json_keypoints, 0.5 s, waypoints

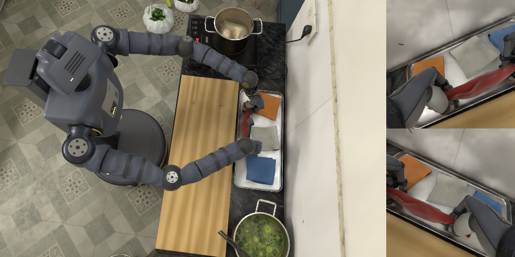R 703 -59 786, -30 30 -91, 95 -1 -31, 0, tips 14 31 126, 17 49 125, 7 44 67, -10 42 60, -22 40 54. L 714 93 781, -29 -30 -91, -95 1 30, 9, tips 15 -20 124, 18 -44 123, 6 -44 68, -10 -41 61, -22 -41 54. Base. Camera 473 -404 2007, -2 31 -95, 100 9 1
{"right": {"points": [738.7, -95.3, 894.4, 693.3, -58.8, 788.9, 712.7, -59.0, 782.5], "thumb": [13.9, 31.4, 125.9], "index": [16.9, 49.2, 125.0], "middle": [6.7, 44.3, 67.3], "ring": [-9.9, 41.8, 60.2], "little": [-21.6, 40.2, 54.5]}, "left": {"points": [748.7, 128.5, 890.2, 699.6, 92.9, 785.6, 727.5, 92.6, 776.7], "thumb": [15.1, -19.6, 124.0], "index": [18.3, -43.8, 123.2], "middle": [6.4, -44.0, 67.9], "ring": [-10.0, -41.4, 60.6], "little": [-21.7, -40.6, 54.4]}, "base": [0.0, 0.0, 0.000]}

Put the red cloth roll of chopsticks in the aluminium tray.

{"right": {"points": [738.4, -95.6, 891.8, 693.7, -59.2, 786.1, 712.7, -59.4, 779.9], "thumb": [15.0, 42.4, 123.3], "index": [17.7, 42.4, 123.2], "middle": [6.4, 44.3, 67.0], "ring": [-10.0, 41.8, 59.9], "little": [-21.2, 40.5, 54.2]}, "left": {"points": [748.2, 127.9, 887.8, 700.3, 92.4, 782.8, 726.6, 92.2, 774.5], "thumb": [15.1, -21.0, 123.8], "index": [18.4, -42.3, 122.4], "middle": [6.4, -44.0, 67.5], "ring": [-10.0, -41.4, 60.8], "little": [-21.3, -40.6, 54.3]}}
